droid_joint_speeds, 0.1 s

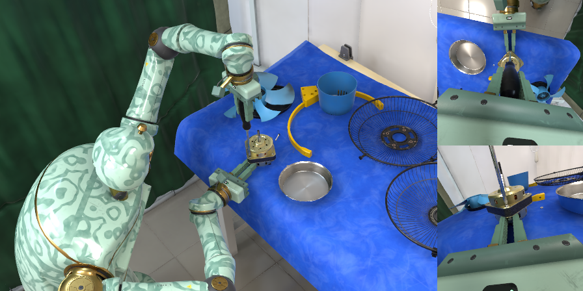R joints 107 -9 -100 102 0 -64 -67, 523 288 23, 53 85 0, 85 -53 0, 13. L joints 13 137 48 95 -90 129 -147, 526 290 228, 0 1 -100, -68 74 0, 29. Torso joints 7. Camera 741 -851 1253, -18 69 -70, 98 14 -12

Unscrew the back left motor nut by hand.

[0.00, 0.01, 0.00, 0.01, 0.00, -0.01, 0.00, 1.00, -0.02, 0.02, 0.01, 0.01, 0.00, -0.02, 1.31, 1.00, 0.000]
